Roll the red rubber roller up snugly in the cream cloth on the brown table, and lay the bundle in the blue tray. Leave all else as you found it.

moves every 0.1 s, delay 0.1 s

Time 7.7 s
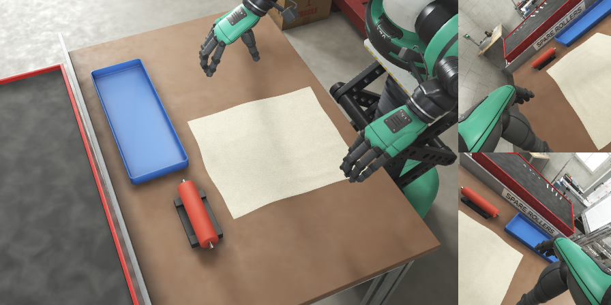C552 R506697466500600500407500462096t515488623i521606624m504606625r487607622l472604602e523682554 L575700399500600500593500538096t515512623i521394624m504394625r487393622l472396602e657708390

hold
B499503500
B495510499
L501500499 B491520498
B486529498
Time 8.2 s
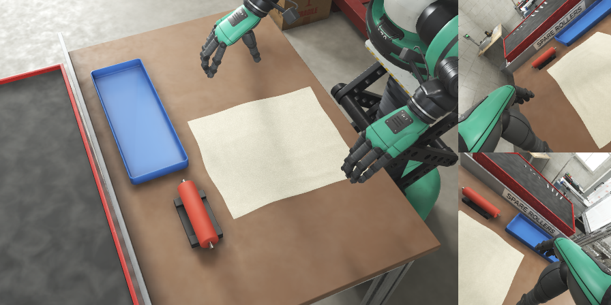C552 R508698465501600499407500462096t515488623i521606624m504606625r487607622l472604602e524682552 L576700398501600500593500538096t515512623i521394624m504394625r487393622l472396602e659708388

B483536498
B480541497
R501499500 B480543496
B480543496
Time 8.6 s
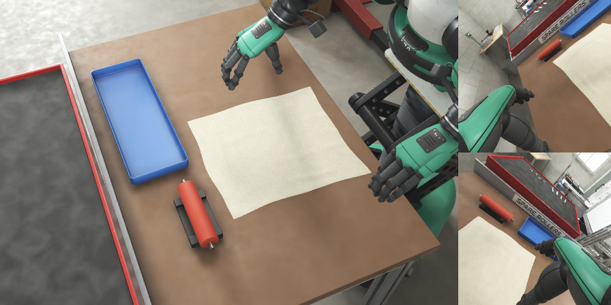C552 R521697454500600500407500463096t515488623i521606624m504606625r487607622l472604602e536682543 L589700386500600500593500537096t515512623i521394624m504394625r487393622l472396602e669708378

B481540497
B484534498
B488526498
B492517499
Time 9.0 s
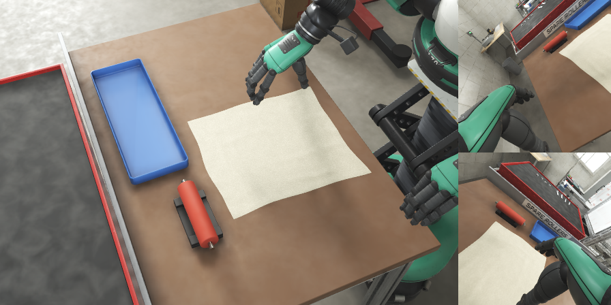C552 R533697442500600500407500464096t515488623i521606624m504606625r487607622l472604602e550682532 L601700375500600500593500536096t515512623i521394624m504394625r487393622l472396602e681708366

hold
hold
hold
hold
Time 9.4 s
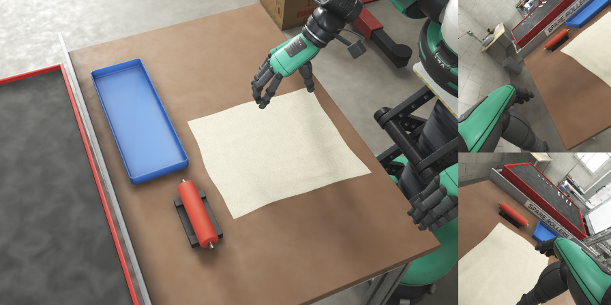C552 R535697441500600500407500464096t515488623i521606624m504606625r487607622l472604602e553682529 L603700373500600500593500536096t515512623i521394624m504394625r487393622l472396602e685708362

hold
hold
hold
hold
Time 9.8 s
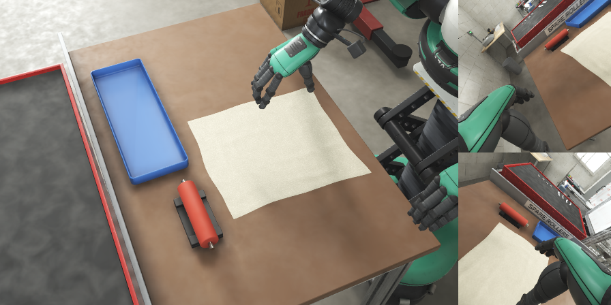C552 R535697441500600500407500464096t515488623i521606624m504606625r487607622l472604602e553682529 L603700373500600500593500536096t515512623i521394624m504394625r487393622l472396602e685708362

hold
R501500499499500499500
R503502498498499498500
R506504496497499495500
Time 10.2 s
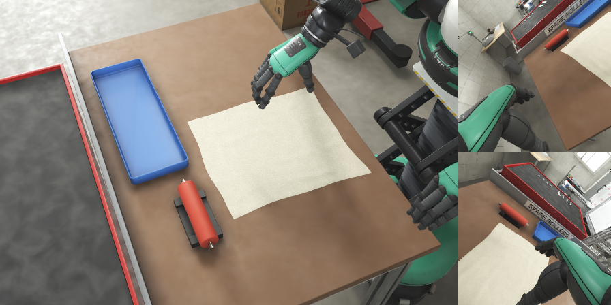C552 R535697441501600499407501464096t515488623i521606624m504606625r487607622l472604602e553682529 L603700373500600500593500536096t515512623i521394624m504394625r487393622l472396602e685708362

R509506494495499492500e500502502
R513507491493498489500e500502504
R516507490491498487500e500503505
R520507488490498484500e500506505
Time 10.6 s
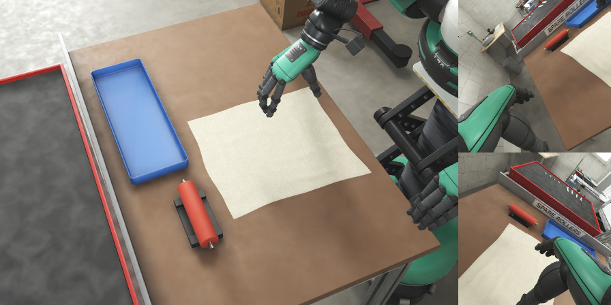C552 R540700437513599491408509461096t515488623i521606624m504606625r487607622l472604602e553684530 L603700373500600500593500536096t515512623i521394624m504394625r487393622l472396602e685708362

R524505487488498480500e500508506
R527503486487499477500e500509507
R530500486485500474500e500510508
R532494485484502470500e501511509
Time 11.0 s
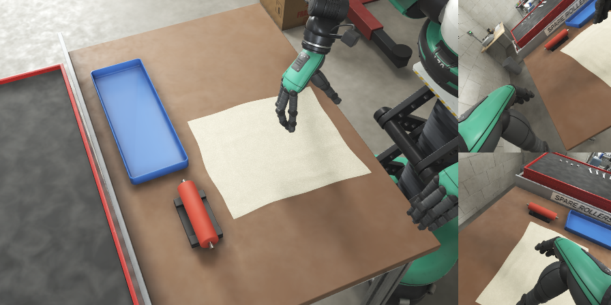C552 R551702431541588475414527456096t515488623i521606624m504606625r487607622l472604602e553687532 L603700373500600500593500536096t515512623i521394624m504394625r487393622l472396602e685708362

R533488486484503466500e501511510
R531480487483504463500e501511511
R528474489483506459500e502514512
R522465491483508456500e503514513
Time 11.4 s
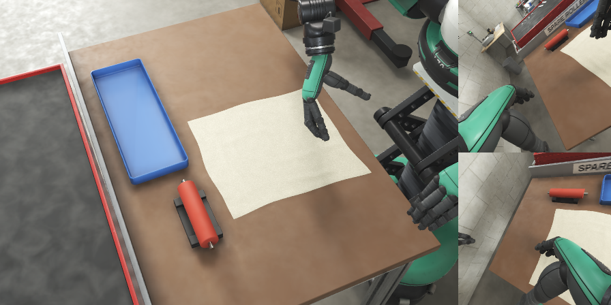C552 R565695424573551455432554450096t515488623i521606624m504606625r487607622l472604602e553691536 L603700373500600500593500536096t515512623i521394624m504394625r487393622l472396602e685708362

R514458493484510452500e503513513
R503454496485511449500e503514514
R490451499487512446500e504515514
R475451503488512443500e505514515
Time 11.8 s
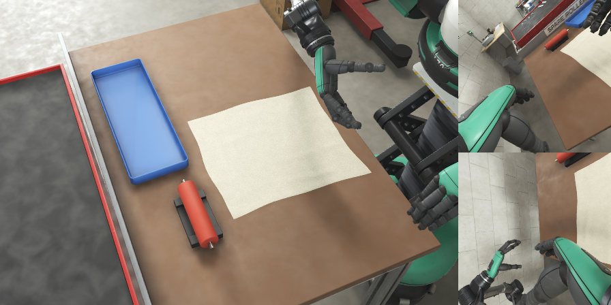C552 R570675421578484439470576442096t515488623i521606624m504606625r487607622l472604602e555696541 L603700373500600500593500536096t515512623i521394624m504394625r487393622l472396602e685708362

R462455507489513440500e506514515
R452463511491513439500e507514516
R449472513493511441500e506511515
R449482514494508443500e505507515
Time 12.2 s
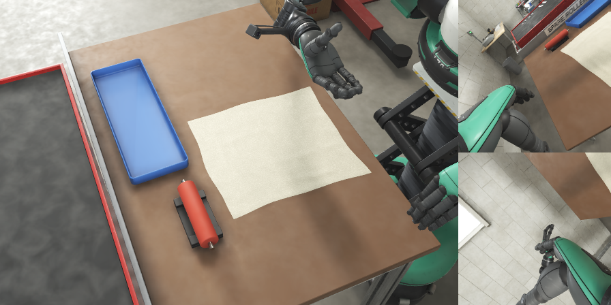C552 R552655424526428436522569431096t515488623i521606624m504606625r487607622l472604602e557701547 L603700373500600500593500536096t515512623i521394624m504394625r487393622l472396602e685708362

R450492514496507444500e505505515
R451503514498507445500e505503514
R454510514499506447500e505501514
R460516513500506450500e504499512
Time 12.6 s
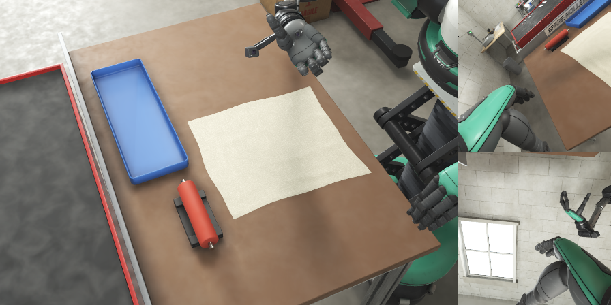C552 R528653430460430441556532424096t515488623i521606624m504606625r487607622l472604602e559703553 L603700373500600500593500536096t515512623i521394624m504394625r487393622l472396602e685708362

R466522512502505453500
R473529511504504455500
R481533511505503456500e503497511
R488537511506503456500e503498510
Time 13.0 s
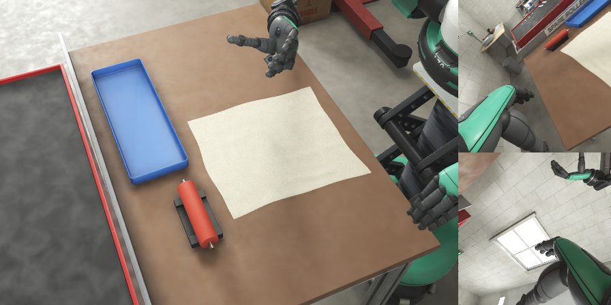C552 R514665435422473444559493420096t515488623i521606624m504606625r487607622l472604602e560701558 L603700373500600500593500536096t515512623i521394624m504394625r487393622l472396602e685708362

R491543514508503457500e504497511
R485546526512507458500e506494515
R479549542516511460500e508493519
R480548553517513462500e510492523
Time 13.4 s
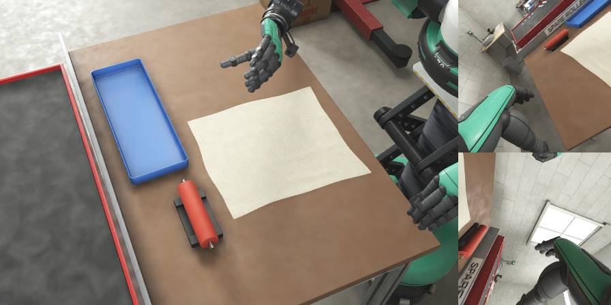C552 R508685444418530451541472413096t515488623i521606624m504606625r487607622l472604602e562700563 L603700373500600500593500536096t515512623i521394624m504394625r487393622l472396602e685708362

R488544556517512464500e510492521
R499537555517510466500e510492519
R508530552515507469500e510493518
R515523549513505471500
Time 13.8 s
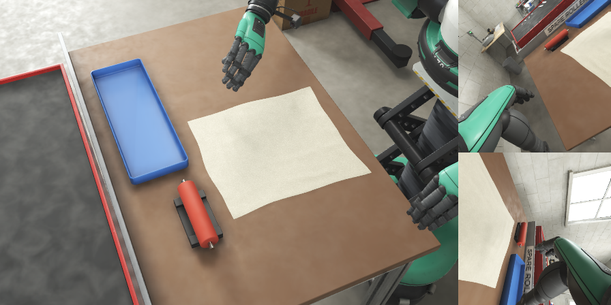C552 R506705468439576475514479403096t515488623i521606624m504606625r487607622l472604602e567697572 L603700373500600500593500536096t515512623i521394624m504394625r487393622l472396602e685708362

R519517545512503473500
R522511541510502475500
R523506536509501478500
R522502531508500481500
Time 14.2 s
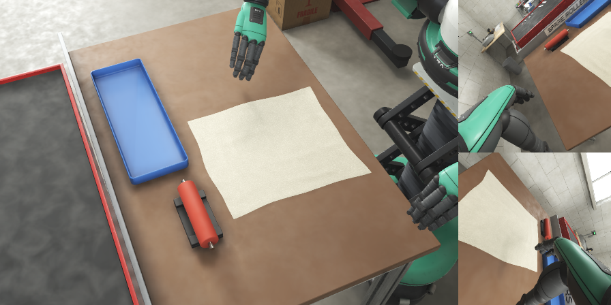C552 R514712485467594488505489401096t515488623i521606624m504606625r487607622l472604602e571694579 L603700373500600500593500536096t515512623i521394624m504394625r487393622l472396602e685708362

R520500526506499484500
R517499522505499486500
R514498518504498489500
R511497514503498492500
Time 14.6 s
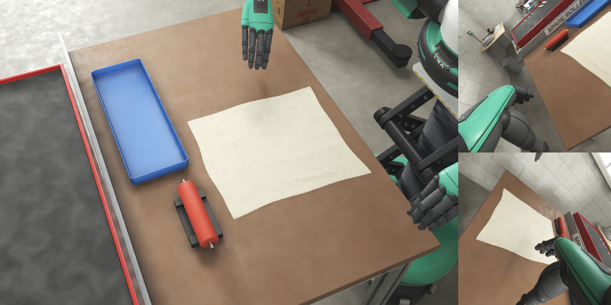C552 R525712497493600497504497400096t515488623i521606624m504606625r487607622l472604602e574692583 L603700373500600500593500536096t515512623i521394624m504394625r487393622l472396602e685708362

R508497509502499494500
R505498505
hold
hold
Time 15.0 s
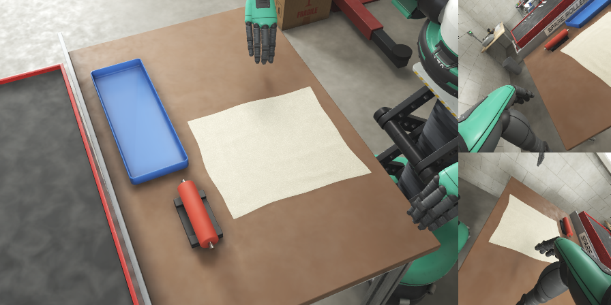C552 R528712501500600499505499400096t515488623i521606624m504606625r487607622l472604602e575691584 L603700373500600500593500536096t515512623i521394624m504394625r487393622l472396602e685708362

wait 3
L499499499501499500500
L496498496503498501500
L492497491505496503500e494503500
R500500500 L488496486507494505500e490506501
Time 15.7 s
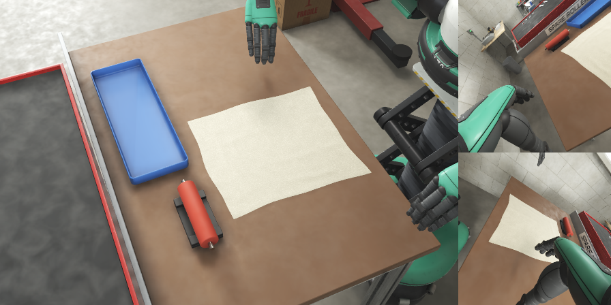C552 R528712501500600499505499400096t515488623i521606624m504606625r487607622l472604602e575691584 L602699373500600502593499538096t515512623i521394624m504394625r487393622l472396602e684708362

L483495482510493506500e487506500
L478495479512491506500e485505499
L473496476514490507500e480506499
L468498474516490507500e476507499
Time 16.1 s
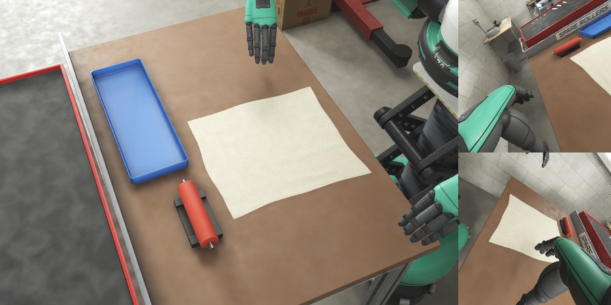C552 R528712501500600499505499400096t515488623i521606624m504606625r487607622l472604602e575691584 L595698366492599515589500546096t515512623i521394624m504394625r487393622l472396602e680710362

L461503473517490507500e471508500
L453508476517492506500e465508501
L443514483516495506500e459508504
L433520493514498504500
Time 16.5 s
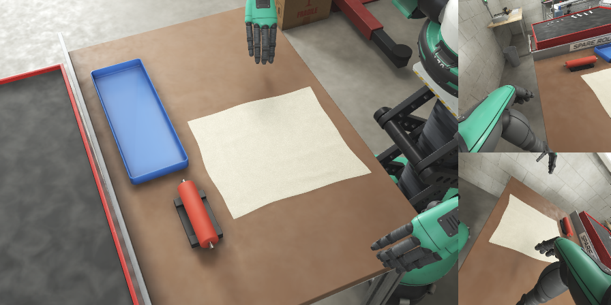C552 R528712501500600499505499400096t515488623i521606624m504606625r487607622l472604602e575691584 L578698357481591537582494557096t515512623i521394624m504394625r487393622l472396602e668712362

L424524506511501503500
L418526519507504502500e443499513
L417525531503506501500e443492516
L420520539498506499500e444485519
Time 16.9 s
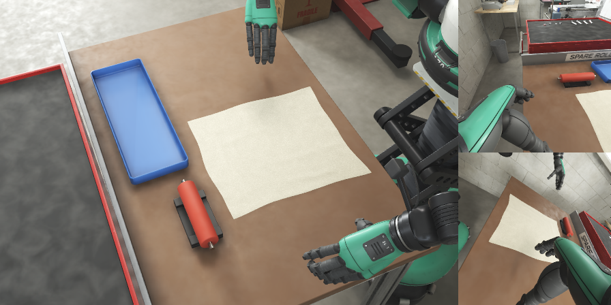C552 R528712501500600499505499400096t515488623i521606624m504606625r487607622l472604602e575691584 L548707359479583552583487554096t515512623i521394624m504394625r487393622l472396602e646713366

L425515543493506499500e445479522
L431510544488507499500e449474524
L439505541485506500500e455470525
L447499535482505501500e461468527
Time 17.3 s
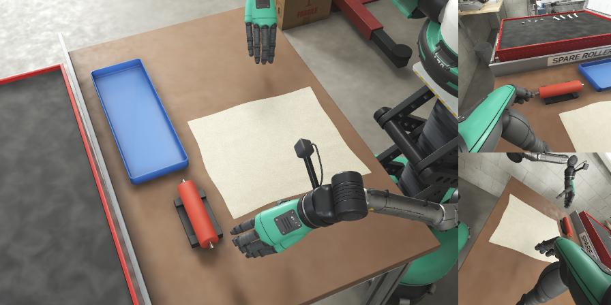C552 R528712501500600499505499400096t515488623i521606624m504606625r487607622l472604602e575691584 L518714376487587548588488546096t515512623i521394624m504394625r487393622l472396602e623704375

L455492527480504501500e467466528
L463487521479503502500e472468527
L470484515479503503500e478472524
L475481509480502503500e483474523
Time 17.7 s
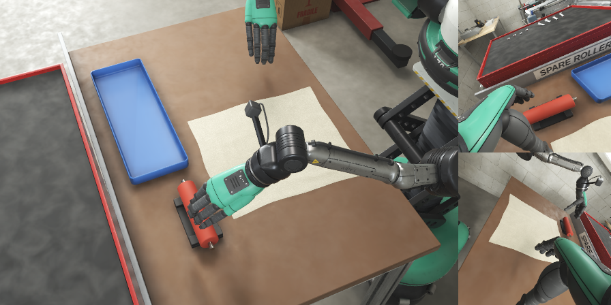C552 R528712501500600499505499400096t515488623i521606624m504606625r487607622l472604602e575691584 L499712387489596524591500541096t515512623i521394624m504394625r487393622l472396602e608690386

L481480505482501503500e486477520
L485480503486501503500e491481517
L490483502489501502500e495486513
L494489500493500502500
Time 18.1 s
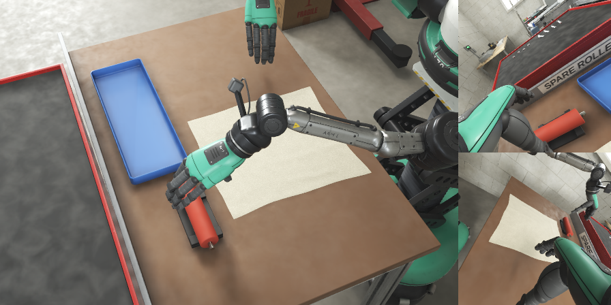C552 R528712501500600499505499400096t515488623i521606624m504606625r487607622l472604602e575691584 L490705389486599500592513538096t515512623i521394624m504394625r487393622l472396602e602681395

L497495500496500501500
hold
hold
L501501500m500501500r500501500
